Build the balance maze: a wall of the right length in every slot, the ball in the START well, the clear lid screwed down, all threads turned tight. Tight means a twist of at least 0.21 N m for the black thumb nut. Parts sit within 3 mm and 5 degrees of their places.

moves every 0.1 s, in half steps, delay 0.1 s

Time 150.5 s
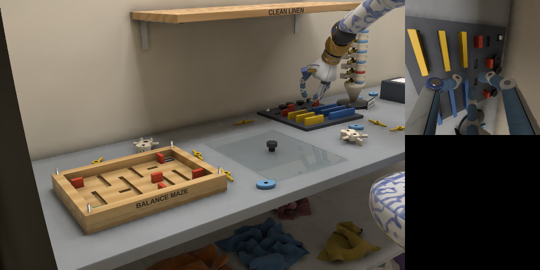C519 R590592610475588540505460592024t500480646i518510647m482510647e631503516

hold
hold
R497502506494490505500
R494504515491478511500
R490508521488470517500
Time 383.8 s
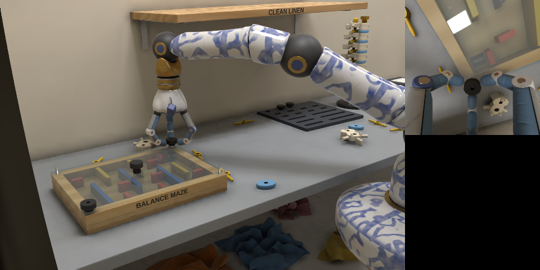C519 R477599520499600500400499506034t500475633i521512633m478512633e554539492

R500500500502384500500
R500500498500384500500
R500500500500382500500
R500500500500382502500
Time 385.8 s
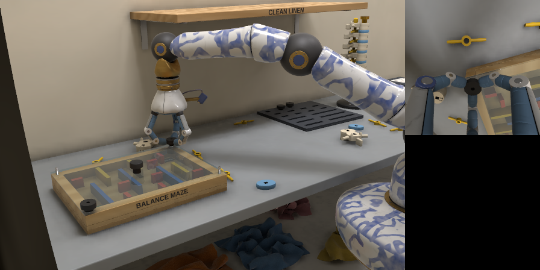C519 R477599520500600501445501416024t500480631i518509631m483510631e555539495

R500498500498618500500t500503499
R502500500500616500500i492497496m506497497
R502500500500616500500
R500500500498618500500i493498496
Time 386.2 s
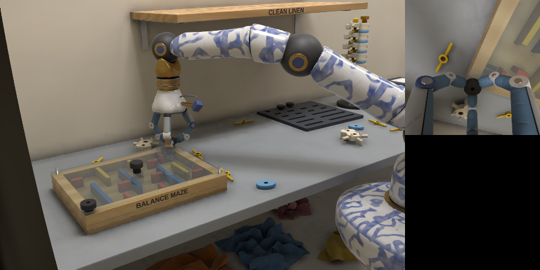C519 R477599520500600501402500479024t500480631i518509631m483510632e554539493

R500500500498618500500m505497497e492506485
R500500500500618500500t500502499i493498497
R500500500500618500500m505498497
R500500500500618500500
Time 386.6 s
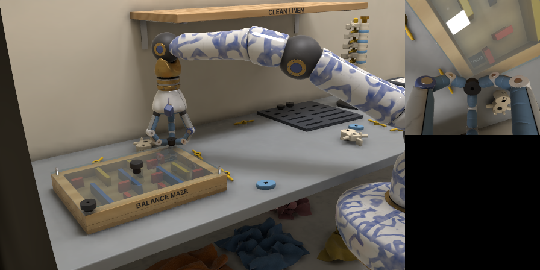C519 R477599520500600500431500572024t500479631i517510631m483509631e553540490

R500500500500616500500t500503498
R500500500500616500500
R500500500500618500500
R498500500500618500500
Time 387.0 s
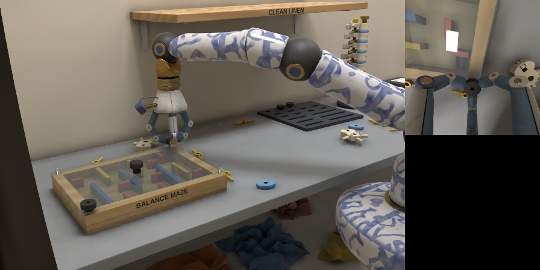C519 R477599520500600501502499600024t500479631i517510631m482510632e552541488

R498500500500618500500i493497496m507497496
R500500500500618500500
R500500500500618500500
R498500500500618500500e493510489
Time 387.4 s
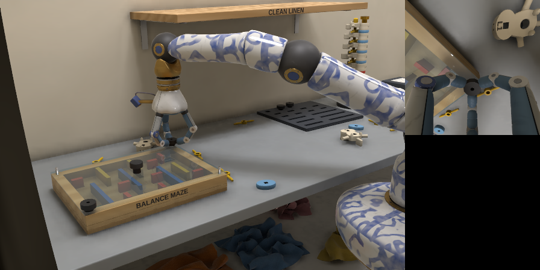C519 R477599520500600500580499560024t500480631i517510631m482510631e551542487

R498500500500618500500
R500500500500600500500i495498497m506497497
R500500502500518500500t500501500i498499499m502499499
R500500502500430500500t500499500i501500500m499500500
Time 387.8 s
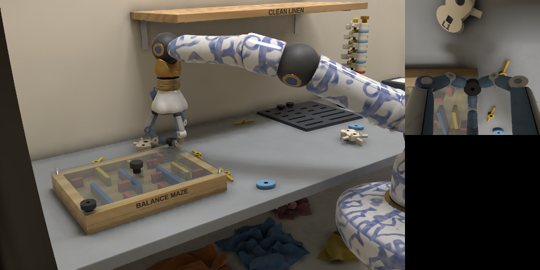C519 R477599520500600500600500507024t500480631i517510631m482510631e551543485

R500500502500390500500t500498500i501500500m499501500
R500500500500382500500t500497500i502500500m499501500
R500500500500382500500t500497500i502500500m499501500
R500500500500382500500e503498506
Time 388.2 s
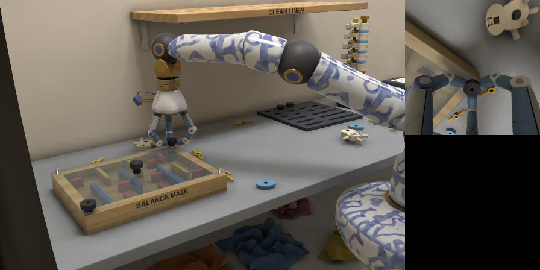C519 R477599520500600500550499587029t500476631i519511631m480511632e552542487

R500498500500382500500i502501500m499501500
R500498500500382500500
R500498500500382500500t500499501
R500500500500382500500i501501501m499501501
